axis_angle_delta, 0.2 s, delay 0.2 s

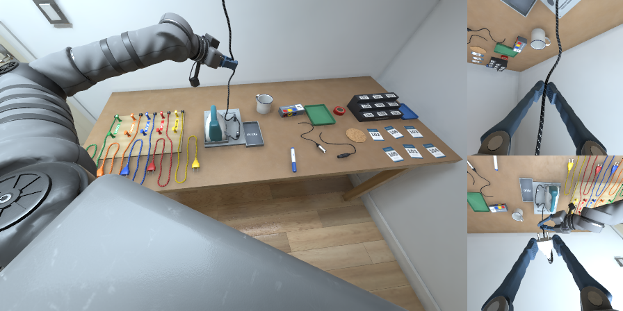R 522 200 1358, 33 29 -90, -66 75 0, 33. L 649 278 1121, 80 -27 -53, 41 90 15, 5. Camera 85 28 1415, 51 22 -83, 40 -92 0

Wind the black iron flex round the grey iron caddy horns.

right position: 1.9 -2.4 -3.1; rotation: 0.57 -0.82 -0.07 0.1; gripper: 0.0
left position: -5.8 -2.1 -1.9; rotation: 0.40 0.84 -0.37 13.0; gripper: 0.0
